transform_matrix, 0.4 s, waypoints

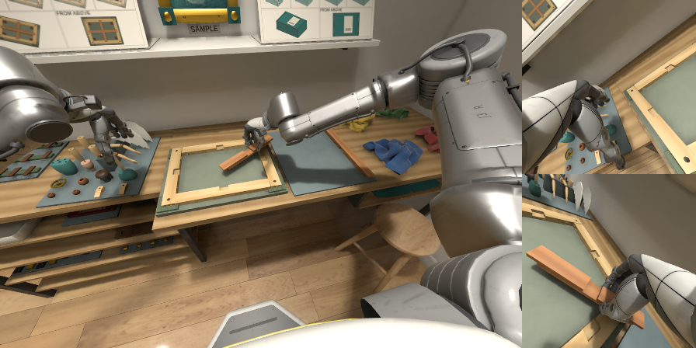R 692 -120 73, 9 2 -100, 84 53 9, 24, tips 15 30 134, 26 70 135, 7 70 135, -11 70 131. L 614 278 200, 0 0 -100, -100 0 0, 104, tips 9 10 133, 25 -112 135, 6 -113 135, -11 -113 131. Base. Head -13 46. Camera 134 -18 501, 68 -16 -72, -23 -97 0
right matrix: -0.530 0.843 0.086 0.692 0.847 0.530 0.024 -0.120 -0.026 0.085 -0.996 0.073; gripper: 0.024; thumb: 0.015 0.030 0.134; index: 0.026 0.070 0.135; middle: 0.007 0.070 0.135; ring: -0.011 0.070 0.131
left matrix: 0.001 -1.000 -0.003 0.614 -1.000 -0.001 0.001 0.278 -0.001 0.003 -1.000 0.200; gripper: 0.104; thumb: 0.009 0.010 0.133; index: 0.025 -0.112 0.135; middle: 0.006 -0.113 0.135; ring: -0.011 -0.113 0.131
base: 0.000 0.000 0.000
head: -0.230 0.800

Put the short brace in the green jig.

right matrix: -0.881 0.466 0.076 0.690 0.472 0.876 0.096 -0.035 -0.022 0.121 -0.992 0.072; gripper: 0.009; thumb: 0.021 0.072 0.114; index: 0.022 0.045 0.126; middle: 0.006 0.057 0.130; ring: -0.011 0.062 0.130
left matrix: 0.000 -1.000 -0.003 0.614 -1.000 0.000 0.000 0.279 0.000 0.003 -1.000 0.200
